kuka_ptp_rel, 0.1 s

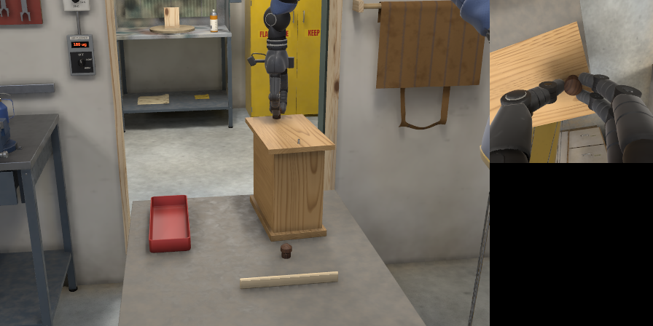R joints 136 40 -142 111 -60 25 -113, 719 -327 306, -1 1 -100, -9 -100 -1, 19, tips 0 -21 177, 15 21 178, -15 19 178. Torso joints 793. Base. Camera 668 1509 797, 8 -94 -34, -100 -8 -1

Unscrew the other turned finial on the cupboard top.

PTP_REL {A1 0.50, A2 -0.44, A3 -0.87, A4 0.11, A5 0.81, A6 0.26, A7 -10.16}
GRIP(4.0)
